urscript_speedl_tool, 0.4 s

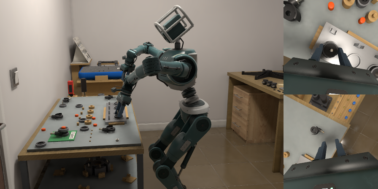R -137 411 2187, -30 91 29, 70 0 72, 30. L -148 524 1654, -35 93 -13, -36 0 93, 48. Base. Camera 585, 0 24 97, 100 2 0

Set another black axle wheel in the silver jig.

speedl(in_tool([0.000, 0.000, 0.000, 0.00, 0.00, 0.00]), a=5) # right
rq_move(187) # right
speedl(in_tool([-0.010, 0.000, 0.009, 0.00, 0.32, 0.00]), a=5) # left
rq_move(167) # left
set_base([0.000, 0.000, 0.000])
